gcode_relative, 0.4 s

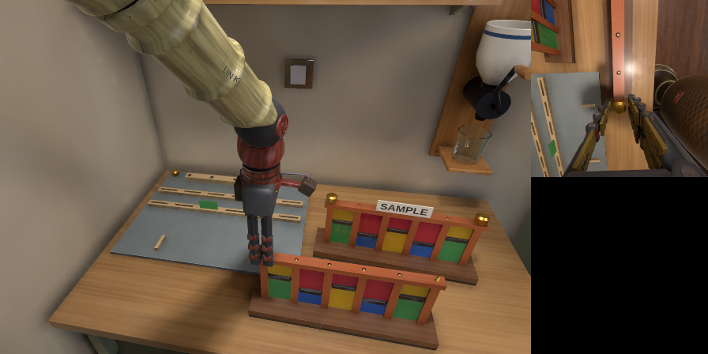R 455 83 999, 0 0 -100, -86 -51 1, 36. Base. Camera 119 -228 1490, 61 55 -57, 66 -75 -2

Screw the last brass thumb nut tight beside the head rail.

G91 G1 X-0.6 Y0.4 Z-0.2 A-0.1 B0.1 C45.2 S11.7
